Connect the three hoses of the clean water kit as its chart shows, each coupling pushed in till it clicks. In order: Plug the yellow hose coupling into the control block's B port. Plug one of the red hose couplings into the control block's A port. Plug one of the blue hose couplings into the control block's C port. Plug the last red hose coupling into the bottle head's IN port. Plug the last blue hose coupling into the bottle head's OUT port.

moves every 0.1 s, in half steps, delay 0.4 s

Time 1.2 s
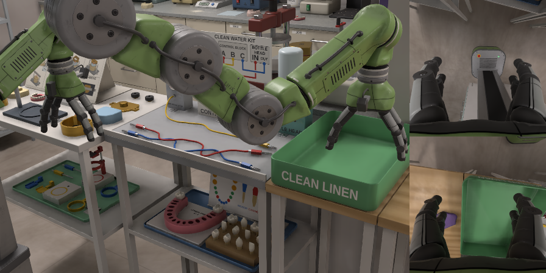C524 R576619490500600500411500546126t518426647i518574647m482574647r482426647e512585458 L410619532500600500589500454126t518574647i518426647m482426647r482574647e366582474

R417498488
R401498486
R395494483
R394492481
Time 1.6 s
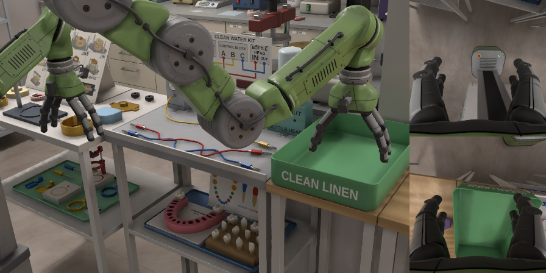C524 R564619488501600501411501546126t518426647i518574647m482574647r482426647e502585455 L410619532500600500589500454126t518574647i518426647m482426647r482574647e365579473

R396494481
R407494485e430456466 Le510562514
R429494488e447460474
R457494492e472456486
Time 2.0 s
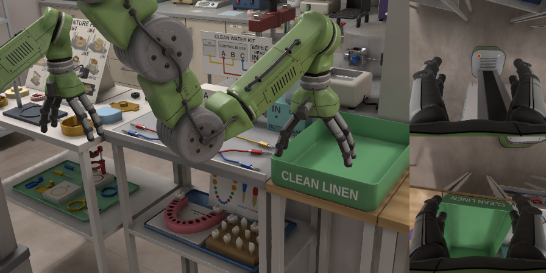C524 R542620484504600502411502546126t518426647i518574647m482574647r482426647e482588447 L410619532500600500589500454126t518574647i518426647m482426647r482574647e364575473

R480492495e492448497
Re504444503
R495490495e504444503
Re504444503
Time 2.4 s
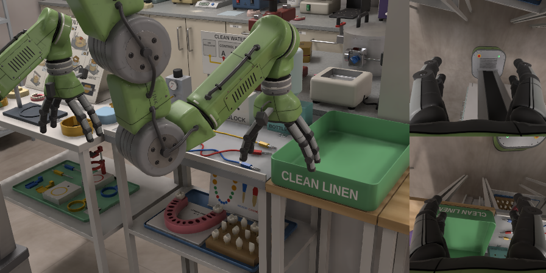C524 R530620483505600503411503546126t518426647i518574647m482574647r482426647e469590441 L410619532500600500589500454126t518574647i518426647m482426647r482574647e366582474

Re504444503
Re504444503
R498498500500500500500 B503502503
B512506511
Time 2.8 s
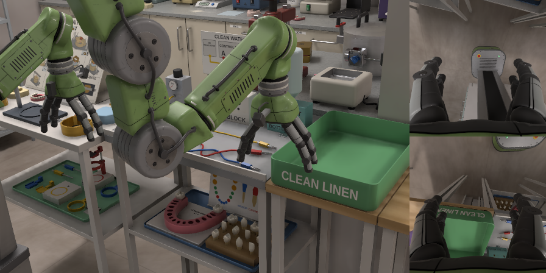C524 R530620483505600503411503546126t518426647i518574647m482574647r482426647e470590441 L410619532500600500589500454126t518574647i518426647m482426647r482574647e366582474

B524512522
B534519532
B542524540
B547526545
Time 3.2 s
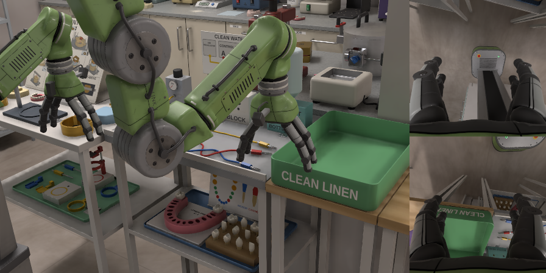C524 R530620486504600504410502544126t518426647i518574647m482574647r482426647e470590444 L408619533500600500590500456126t518574647i518426647m482426647r482574647e365582476

B548526545
B544525542
B537521536
B527515527
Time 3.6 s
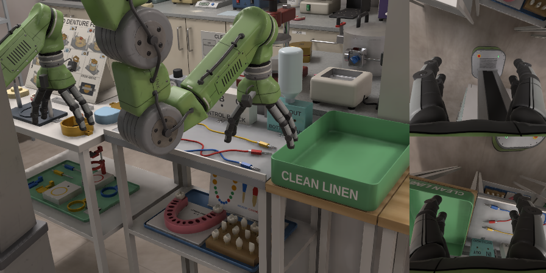C524 R522620521504600504406503534126t518426647i518574647m482574647r482426647e467590472 L396619554500600500594500466126t518574647i518426647m482426647r482574647e360582491

B516508516
hold
hold
hold
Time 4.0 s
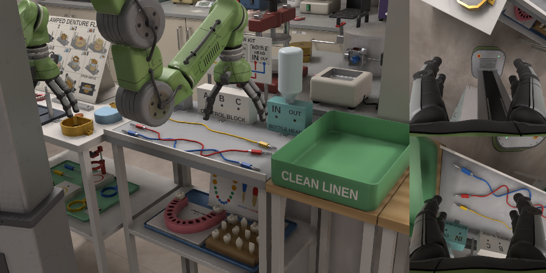C524 R510621554504600504403503523126t518426647i518574647m482574647r482426647e461590498 L381620573500600499597500477126t518574647i518426647m482426647r482574647e352582505

hold
hold
hold
hold
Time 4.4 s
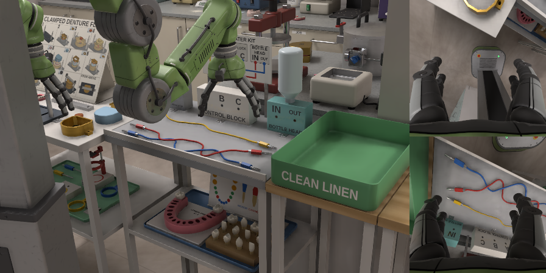C524 R509620555504600505403503522126t518426647i518574647m482574647r482426647e461590500 L381619572500600500597500478126t518574647i518426647m482426647r482574647e352582506

hold
hold
hold
R500500498 L500496498
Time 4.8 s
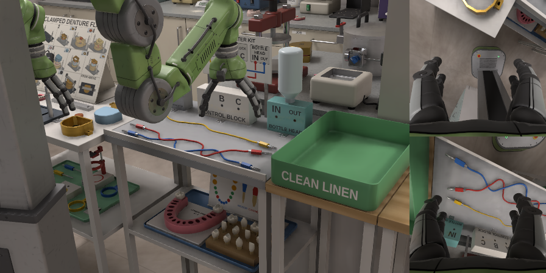C524 R509620556504600504403503522126t518426647i518574647m482574647r482426647e461590500 L380619574500600500598500478126t518574647i518426647m482426647r482574647e352582507

R498506500e502506502 L498498500e501502504
R498514500e500516500 Le502506502
R498522500e500526500 Le501508504
R498528498e500532500 Le501508504
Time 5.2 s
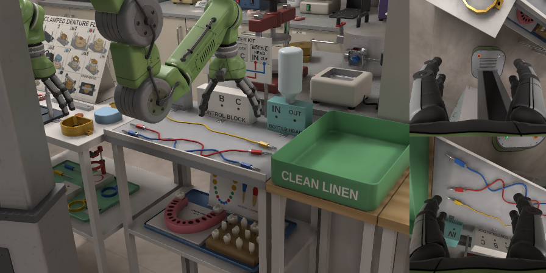C524 R509620555503600504403502522126t518426647i518574647m482574647r482426647e461590500 L381619573500600500597500478126t518574647i518426647m482426647r482574647e352582507

R498532498e500536500 Le502504502
R498534498e500536500 Le502500502
R500532498e500534500 Le500500502
R500530498e500532500 Le500500502
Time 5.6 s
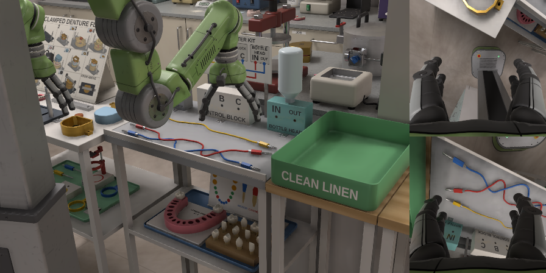C524 R509625556504600504403503522126t518426647i518574647m482574647r482426647e461595500 L380619574500600500597500478126t518574647i518426647m482426647r482574647e352584507

R498524500e500528500 L498500500e500500502
R498516500e500520500 L498502500e500500500
R498506498
hold
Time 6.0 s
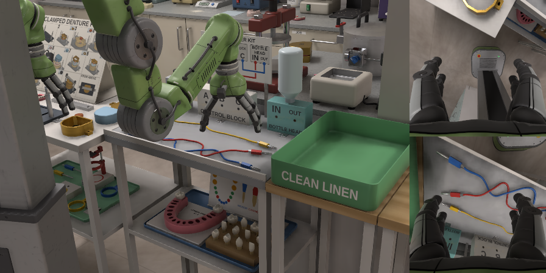C524 R509634556504600504403503522126t518426647i518574647m482574647r482426647e461602500 L380619573500600500597500478126t518574647i518426647m482426647r482574647e352584507

hold
hold
R505502505500514500500t500504500i500496500m500496500r500504500
R513502510500530500500t500509500i500491500m500491500r500509500
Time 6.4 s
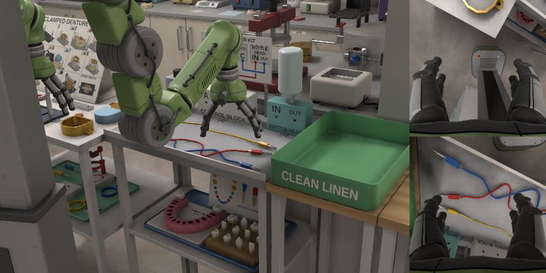C524 R509635556504600504403503522126t518426647i518574647m482574647r482426647e461605500 L380619574500600500597500478126t518574647i518426647m482426647r482574647e352584507

R517502510498542500500t500512500i500488500m500488500r500512500
R517502510498550502500t500510500i500489500m500489500r500511500
R515502510500554502500t500507500i500489500m500489500r500511500
R515500510500556502500t500506500i500489500m500489500r500511500
R513502508500556502500t500505500i500489500m500489500r500511500
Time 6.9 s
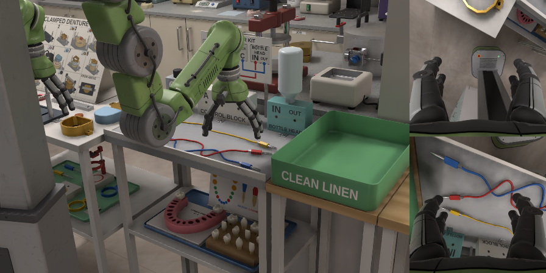C524 R511636557504600503407502537119t518432647i518567647m482567647r482433647e463604502 L380619573500600500597500478126t518574647i518426647m482426647r482574647e352584507

R513500508500556502500t500506500i500489500m500489500r500511500
R513500508500554502500t500507500i500489500m500489500r500511500
R513502510500554502500t500508500i500489500m500489500r500511500
R511502508500554502500t500509500i500489500m500489500r500511500
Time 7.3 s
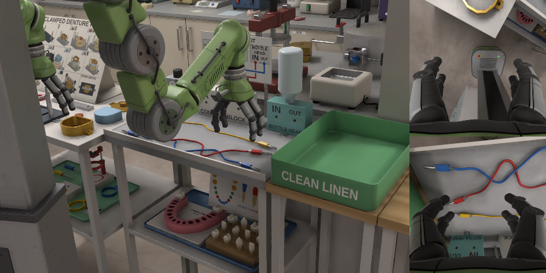C524 R515636560503600500430502571095t518443647i518554647m482554647r482446647e466603506 L380619574500600500597500478126t518574647i518426647m482426647r482574647e352584507

R511500508500556502500t500509500i500488500m500488500r500512500
R511500508500556502500t500509500i500488500m500488500r500512500
R511502508502556502500t500508500i500489500m500489500r500511500
R513502508502556500500t500511500i500494500m500494500r500506500
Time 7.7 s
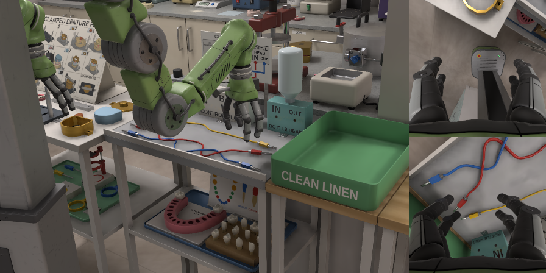C524 R518637562501600499465501594074t518451647i518541647m482541647r482459647e470601509 L380619574500600500597500478126t518574647i518426647m482426647r482574647e352584507

R513500508502554500500t500512500i500496500m500496500r500504500
R513500508502554502500t500506499i500498499m500498499r500502499
R513504508502556502500t500512496i500480493m500480493r500520493
R517504510502556500500t500503500i500499500m500499500r500501500
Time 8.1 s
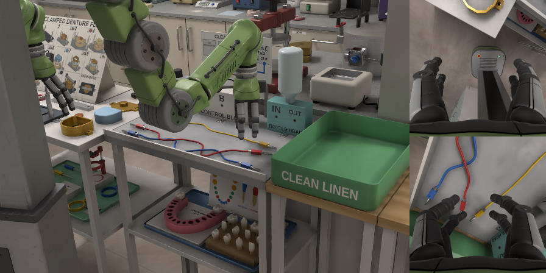C524 R521638564498600499507501600050t518462647i518528647m482528647r482472647e472600511 L380619574500600500597500478126t518574647i518426647m482426647r482574647e352584507

R517504510502552500500t500508498i500490497m500490497r500510497
R517508510502540500500t500499502i500509503m500509503r500491503
R515510508502528500500
R507504505502514500500
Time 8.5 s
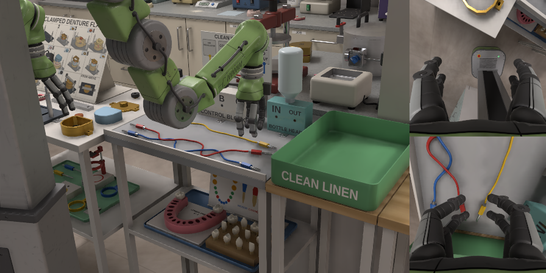C524 R524639566497600501547501588027t518475645i518518644m482518644r482482644e475598513 L380619573500600500597500478126t518574647i518426647m482426647r482574647e352584507

hold
hold
hold
hold
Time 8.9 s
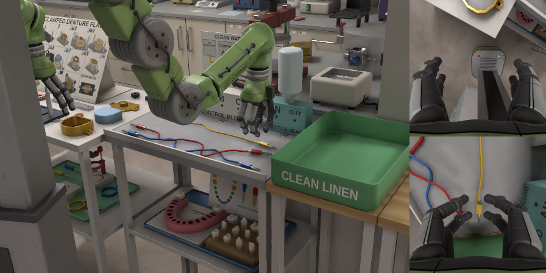C524 R528641569497600502569501572031t518475646i518523646m482523646r482477646e477597514 L380619574500600500597500478126t518574647i518426647m482426647r482574647e352584507

hold
R496498497
R496496497
hold
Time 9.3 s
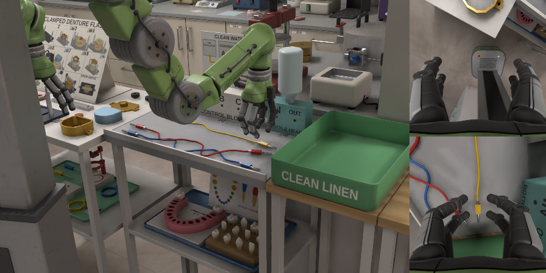C524 R528641569497600503570500572034t518475647i518525647m482525647r482475647e477597514 L380619573500600500597500478126t518574647i518426647m482426647r482574647e352584507

hold
hold
R498516500t500505500i500495500m500495500r500505500
R496534501500502500500
R496538501t500505500i500495500m500495500r500505500
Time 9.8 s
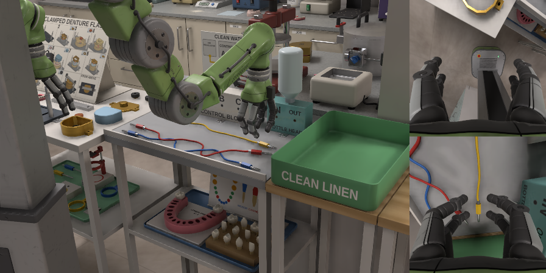C524 R528641569497600503569500572034t518475647i518525647m482525647r482475647e477597514 L380619573500600500597500478126t518574647i518426647m482426647r482574647e352584507

R498534502t500505500i500495500m500495500r500505500
R498522500t500505500i500495500m500495500r500505500
R498510498t500505500i500495500m500495500r500505500
Rt500505500i500495500m500495500r500505500
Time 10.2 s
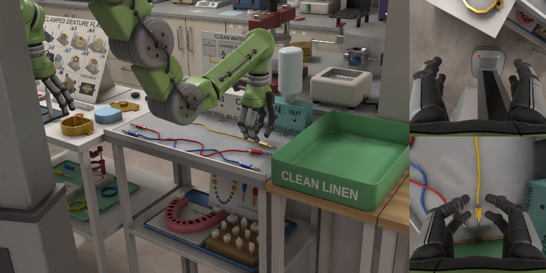C524 R528647569497600503570501571025t518480647i518520647m482520647r482480647e476598514 L380619574500600500597500478126t518574647i518426647m482426647r482574647e352584507

Rt500505500i500495500m500495500r500505500
Rt500505500i500495500m500495500r500505500
Rt500505500i500495500m500495500r500505500
Rt500505500i500495500m500498500r500501500
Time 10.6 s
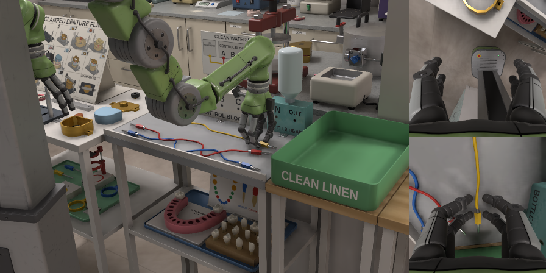C524 R528649569497600503570500571013t518486647i518515647m482516647r482484647e476598513 L380619573500600500597500478126t518574647i518426647m482426647r482574647e352584507

Rt500505500i500495500m500500499 L500498498
Rt500506500i500494500
Rt500506500i500494500
Rt500507499i500492499
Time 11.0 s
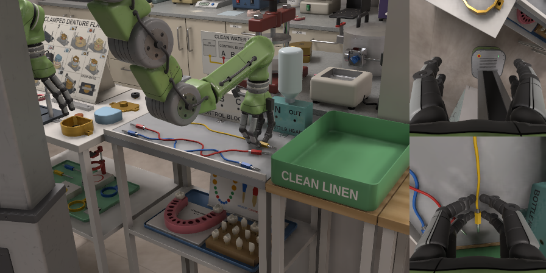C524 R528649570497600503570500571002t518491647i518509647m482513647r482486647e476598513 L380619573500600500597500478126t518574647i518426647m482426647r482574647e352584507

Rt500512494i500484492m500487495r500513495
Rt500531480i500459470m500462477r500539476
Rt500543463i500445443m500447453r500553452
Rt500546457i500443434m500445444r500554443
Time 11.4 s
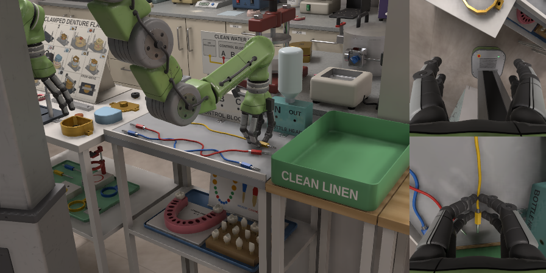C524 R528649569497600503570500571000t518493649i518508649m482514646r482486647e476598513 L380619573500600500597500478126t518574647i518426647m482426647r482574647e352584507

Ri500444435r500554444
Ri500445437
Rm500446446r500553446
R496500497
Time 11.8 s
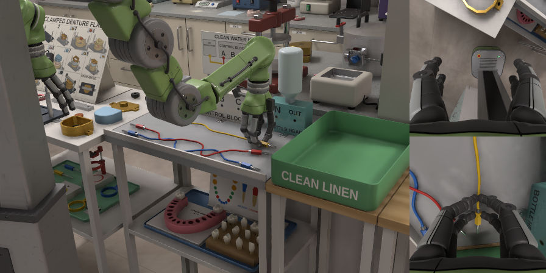C524 R528650570497600503570500571000t518495647i518506647m482511645r482490645e476598513 L380619573500600500597500478126t518574647i518426647m482426647r482574647e352584507

R490480503498494500500
R481460507500486500500
R471452518502472500500
R460460525500456500500
R460472527500446502500
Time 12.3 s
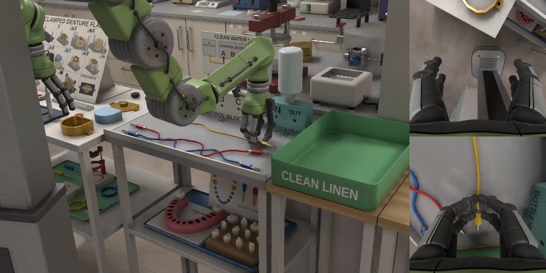C524 R527647570497600503568500574000t518495647i518505646m482511645r482490645e476598514 L381619573500600500597500478126t518574647i518426647m482426647r482574647e352584507

R462478527502444502500
R464484525502444502500
R464488523499444504500
R466490524499444504500
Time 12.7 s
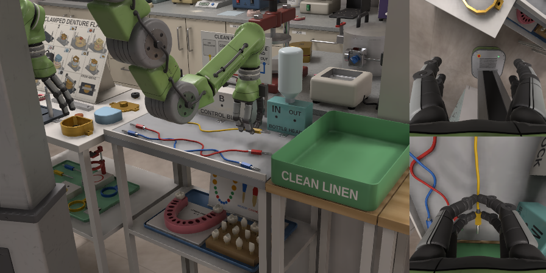C524 R520640575496600502544500590000t518495647i518505646m482511645r482490645e474597516 L380619573500600500597500478126t518574647i518426647m482426647r482574647e352584507

R466490524500446502500
R466492524500444502500
R466494525499444504500
R466496525499444504500
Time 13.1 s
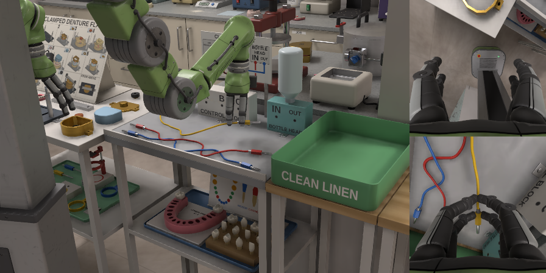C524 R512638581493600500503500600000t518495647i518505646m482511645r482490645e473596520 L381619573500600500597500478126t518574647i518426647m482426647r482574647e352584507

R466496525500444502500
R464498527500446502500
R463498531500446502500
R462500537500446502500
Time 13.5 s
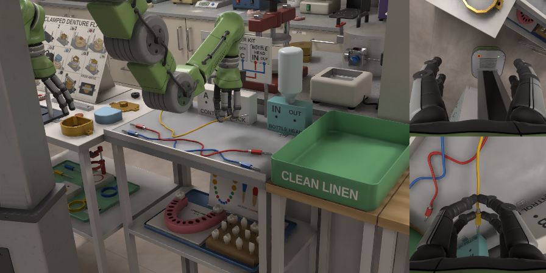C524 R505637587492600496461500592000t518495647i518506646m482511645r482490645e472594525 L380619573500600500597500478126t518574647i518426647m482426647r482574647e352584507

R462504543500450502500
R472510542500466500500
R483514538502484500500
R491508521
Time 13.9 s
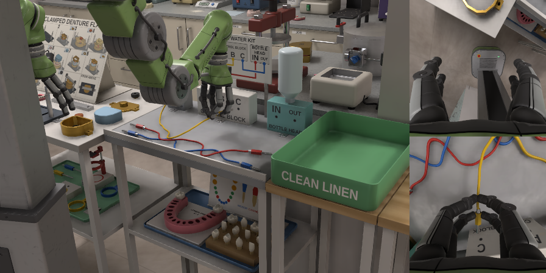C524 R497637594493599492427500568000t518495647i518506646m482511645r482490645e470591531 L380619573500600500597500478126t518574647i518426647m482426647r482574647e352584507

R497500506
hold
hold
R498498498500500500500
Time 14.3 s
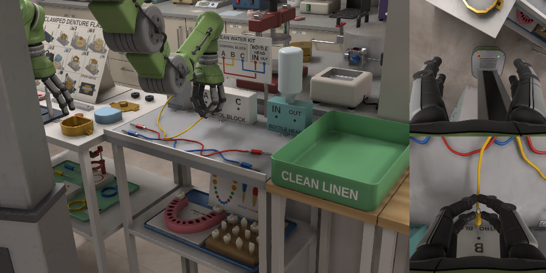C524 R493639602494599491417500555000t518495647i518505646m482511645r482490645e469587536 L380619574500600500597500478126t518574647i518426647m482426647r482574647e352584507

hold
R502498500500500498500
R505496505503500496500
R507496507505500497500
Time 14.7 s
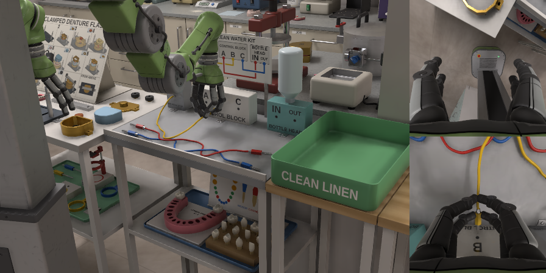C524 R493639602494599491417500555000t518494647i518505646m482511645r482490645e469587536 L380619573500600500597500478126t518574647i518426647m482426647r482574647e352584507

R509498507
R509498509
R508498511
R508498513
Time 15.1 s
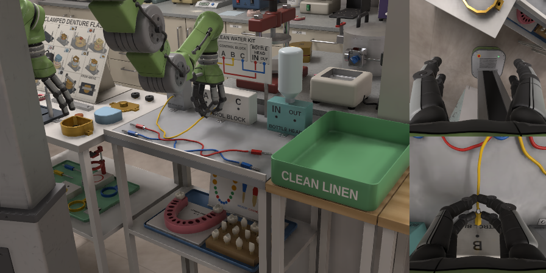C524 R494639603495600493417500555000t518494647i518505646m482511645r482490645e469587537 L380619574500600500598500478126t518574647i518426647m482426647r482574647e352584507

R510496516
R512496514
R516494518
R516496518
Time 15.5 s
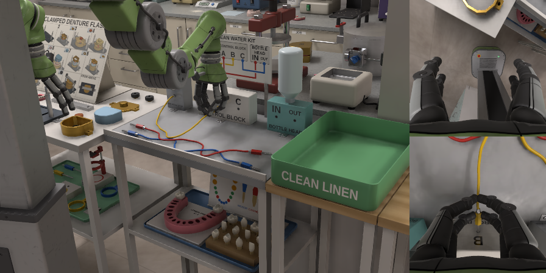C524 R496639606495600493417500555000t518494647i518505646m482511645r482490645e470584539 L380619573500600500597500478126t518574647i518426647m482426647r482574647e352584507

R517494523
R521492525
R524492528
R519498523
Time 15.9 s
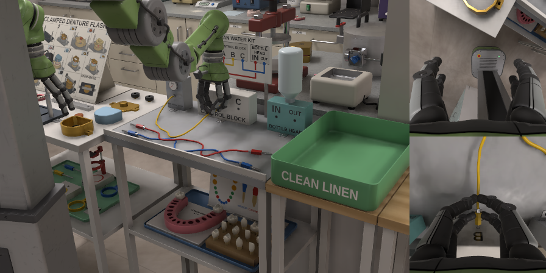C524 R498639608494599492417500556000t518494647i518505646m482511645r482490645e472581542 L380619573500600500597500478126t518574647i518426647m482426647r482574647e352584507

R509498509
R504496503
R501498496
R497498493
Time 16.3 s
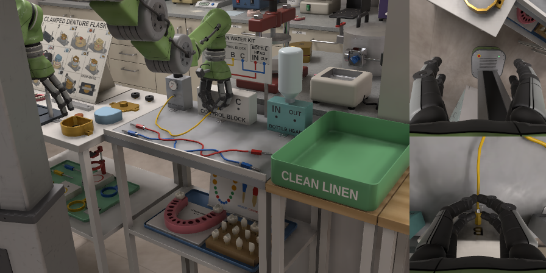C524 R500639610494599492417500556000t518494647i518505646m482511645r482490645e474578545 L380619573500600500597500478126t518574647i518426647m482426647r482574647e352584507

hold
hold
hold
hold
